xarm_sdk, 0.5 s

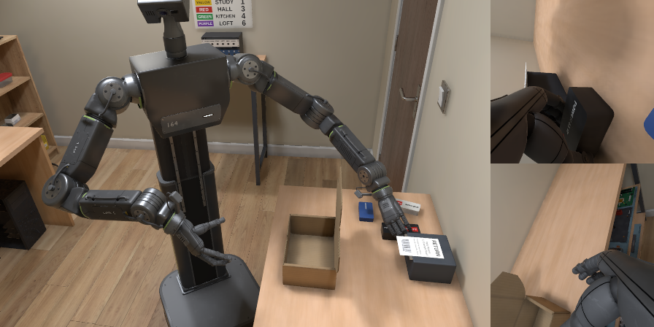R 532 -61 223, 5 95 -30, 81 -21 -55, 81, tips 13 -10 103, 18 89 104, 3 90 105, -11 90 102, -24 88 86. L 544 515 18, 34 49 -80, -82 57 0, 45, tips 13 -13 104, 18 -70 105, 3 -71 105, -11 -70 102, -23 -68 92. Base. Camera 1234 -269 912, -78 31 -54, 40 91 -6
right.set_servo_cartesian([532.2, -61.3, 222.8, -118.3, -51.3, 20.0])
right.set_gripper_position(850)
right.move_thumb(12.5, -10.4, 103.3)
right.move_index(17.7, 89.0, 104.3)
right.move_middle(3.3, 89.6, 105.3)
right.move_ring(-10.5, 89.9, 102.2)
right.move_little(-23.6, 87.9, 85.8)
left.set_servo_cartesian([544.4, 514.9, 18.4, 180.0, 36.7, -124.7])
left.set_gripper_position(470)
left.move_thumb(13.4, -13.4, 104.3)
left.move_index(17.7, -70.4, 105.4)
left.move_middle(3.4, -70.7, 105.1)
left.move_ring(-10.8, -70.3, 102.3)
left.move_little(-23.5, -68.0, 91.9)
base.move(0.0, 0.0, 0.0)

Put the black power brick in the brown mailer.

right.set_servo_cartesian([532.2, -61.4, 222.7, -118.4, -51.3, 20.1])
left.set_servo_cartesian([515.4, 510.9, 47.1, 184.1, 34.3, -122.5])
left.set_gripper_position(313)
left.move_thumb(14.4, -39.9, 97.5)
left.move_index(17.6, -53.3, 103.5)
left.move_middle(3.4, -61.7, 104.1)
left.move_ring(-10.2, -65.6, 101.8)
left.move_little(-23.5, -65.9, 91.9)
